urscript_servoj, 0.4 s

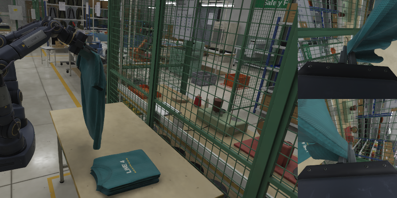R joints -59 2 -24 71 -45 63 -62, 506 -177 691, 87 0 -50, 50 0 87, 3. L joints 81 -4 111 72 -40 61 -64, 505 178 691, 87 0 -50, -50 0 -87, 3. Torso joints 588. Base. Camera 230 -1379 904, 43 83 -35, 90 -43 8
servoj([-1.0329, 0.0356, -0.4254, 1.2479, -0.7855, 1.1013, -1.0803]) # right
rq_move(249) # right
servoj([1.4056, -0.0704, 1.9410, 1.2515, -0.6922, 1.0615, -1.1249]) # left
rq_move(249) # left
set_torso([0.588])
set_base([0.000, 0.000, 0.0000])

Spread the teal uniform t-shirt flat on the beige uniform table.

servoj([-1.0327, 0.0359, -0.4253, 1.2468, -0.7847, 1.1026, -1.0803]) # right
rq_move(251) # right
servoj([1.4061, -0.0703, 1.9417, 1.2510, -0.6921, 1.0621, -1.1263]) # left
rq_move(250) # left
